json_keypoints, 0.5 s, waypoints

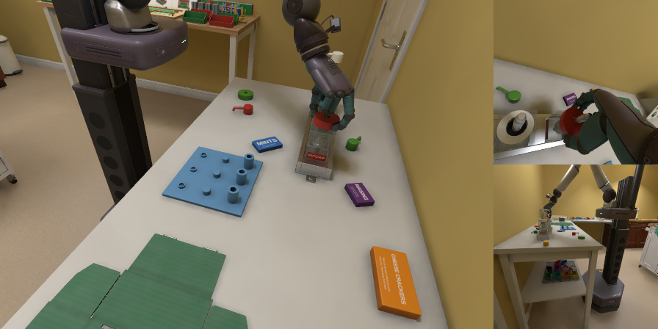R 622 -130 998, 0 1 -100, 86 -52 -1, 49, tips 15 15 124, 24 79 125, 6 79 125, -10 43 56, -22 42 51. Base. Camera 582 -708 1289, -18 76 -63, 96 28 7
{"arm": {"points": [622.2, -131.9, 1117.9, 593.0, -112.5, 998.1, 651.8, -148.0, 997.7], "thumb": [15.2, 15.2, 124.0], "index": [24.1, 79.0, 125.1], "middle": [6.0, 78.9, 124.7], "ring": [-10.1, 43.2, 55.9], "little": [-22.0, 41.8, 51.2]}, "base": [0.0, 0.0, 0.000]}

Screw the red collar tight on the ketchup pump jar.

{"arm": {"points": [622.0, -128.4, 1114.3, 620.2, -101.5, 994.4, 623.5, -155.3, 994.3], "thumb": [17.9, 44.3, 117.1], "index": [22.0, 62.7, 122.4], "middle": [6.0, 63.2, 121.1], "ring": [-10.4, 42.6, 56.0], "little": [-21.6, 41.8, 51.3]}, "base": [-0.1, 0.0, 0.001]}
